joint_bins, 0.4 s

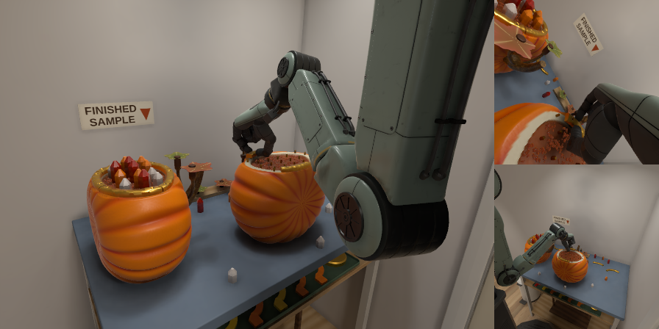R joints 35 -7 131 14 -81 -44, 466 -207 205, 11 -31 -94, 99 11 8, 4, tips 22 39 128, 24 70 131, 8 54 78, -14 50 69. Torso joints 751. Base. Camera -7 336 414, 64 -70 -31, -73 -68 2

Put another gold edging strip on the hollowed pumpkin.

128 126 126 128 132 127 0 128 128 128 128 128 128 128 128 128 128 128 128 128 128 128 128
